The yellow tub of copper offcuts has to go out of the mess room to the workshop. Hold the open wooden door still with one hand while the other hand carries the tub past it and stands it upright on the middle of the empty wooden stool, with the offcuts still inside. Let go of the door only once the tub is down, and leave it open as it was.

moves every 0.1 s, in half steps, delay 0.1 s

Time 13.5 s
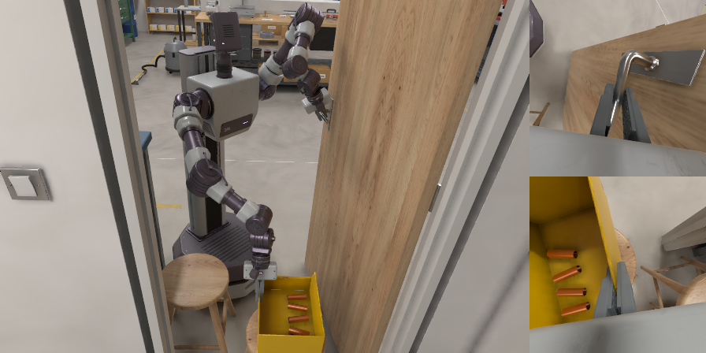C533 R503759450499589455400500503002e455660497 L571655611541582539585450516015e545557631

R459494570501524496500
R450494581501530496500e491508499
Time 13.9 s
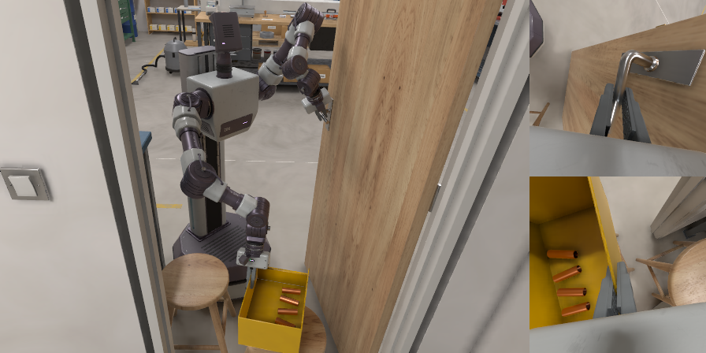C533 R494758466490589456403501524002e451661496 L571655611541582539585450516015e545557631

R443496592501532497500e518494504
R445496589501534497500e527484503
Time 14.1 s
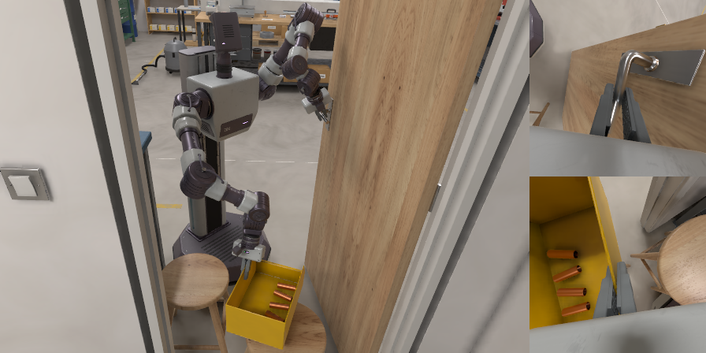C533 R488758476484589458407501536002e451661496 L571655611541582539585450516015e545557631

R440496589501534497500e529478503
R441496584501534497500e529480505
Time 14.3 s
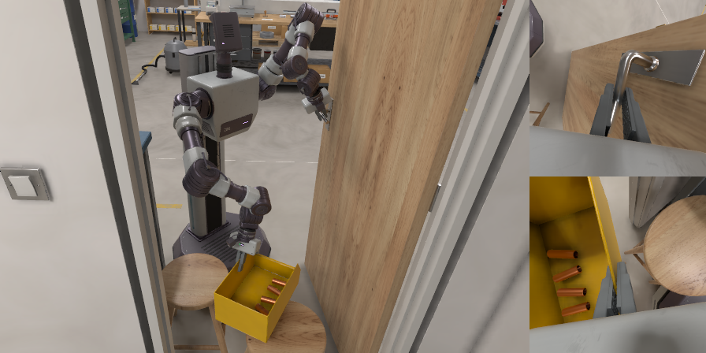C533 R482758485479589461413501549002e453660496 L571655611541582539585450516015e545557631

R439496581501534497500e532480508
R440498576499534498500e534478507
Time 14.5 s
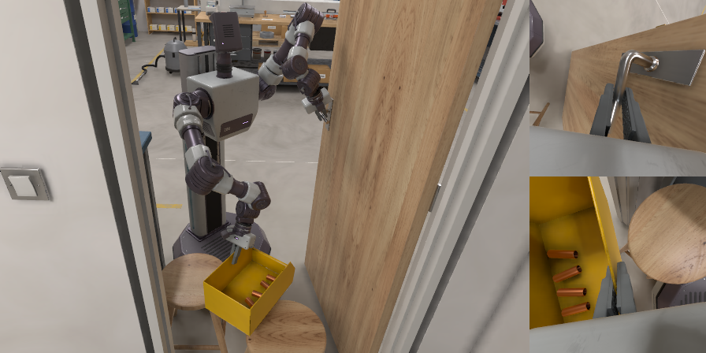C533 R476758495474590464420501560002e456657496 L571655611541582539585450516015e545557631

R440498572499534498500e533482510
R439500568499534498500e526486508
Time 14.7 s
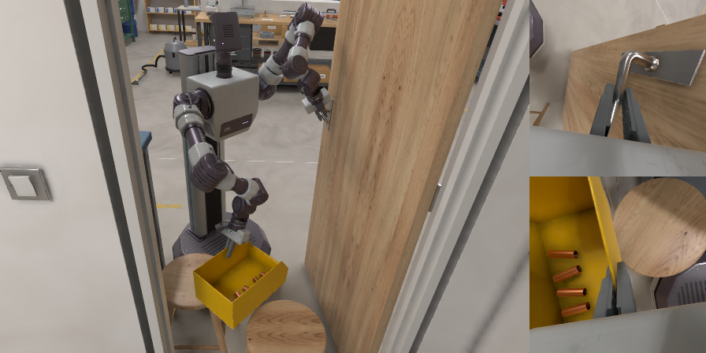C533 R469758503470590468429501570002e459655497 L571655611541582539585450516015e545557631

R435500563499534498500e513496506
R436500559500534500500
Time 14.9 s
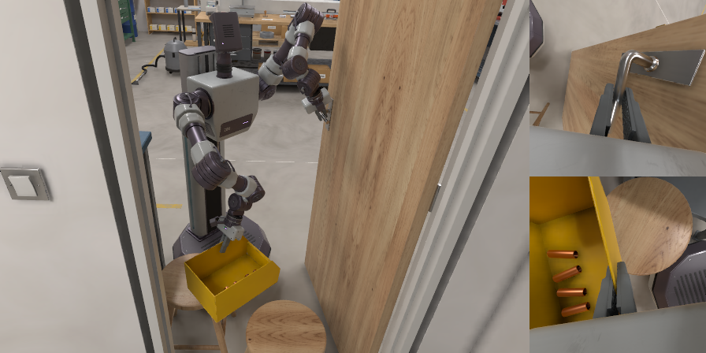C533 R463759510466590473439501579002e462653497 L571655611541582539585450516015e545557631

R435500557500536500500
R438502554497534499500
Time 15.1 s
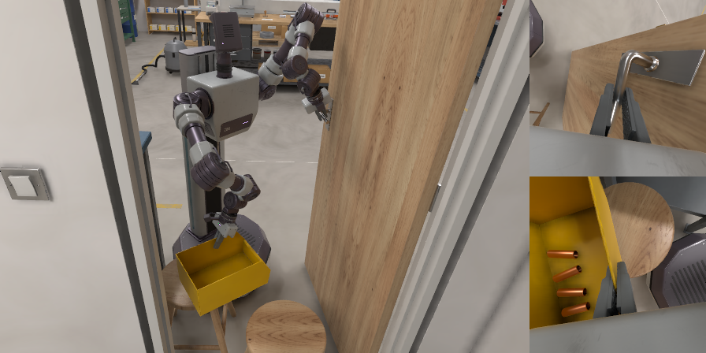C533 R456759517463590479450500587002e461654497 L571655611541582539585450516015e545557631

R439504551497534499500
R439504549498534501500
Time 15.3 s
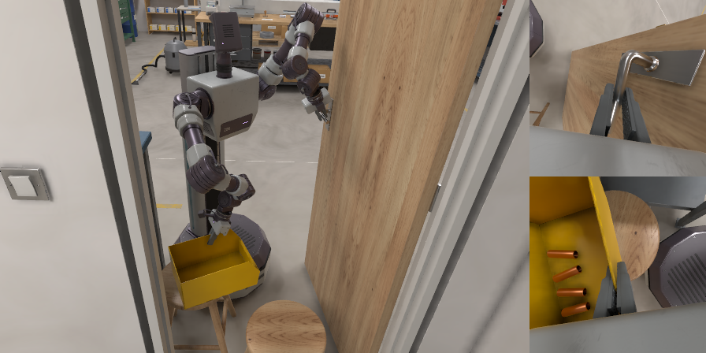C533 R449760522461590484462500593002e457656496 L571655611541582539585450516015e545557631

R441504548498534501500
R453510540497526499500
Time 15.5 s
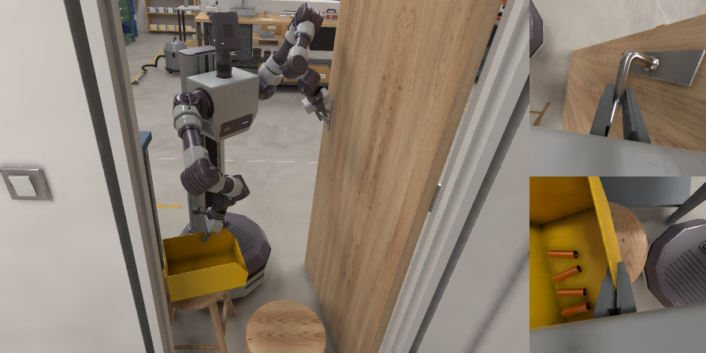C533 R443761528458590490476499597002e453658495 L571655611541582539585450516015e545557631

R462516530497520499500
R475520519496514501500
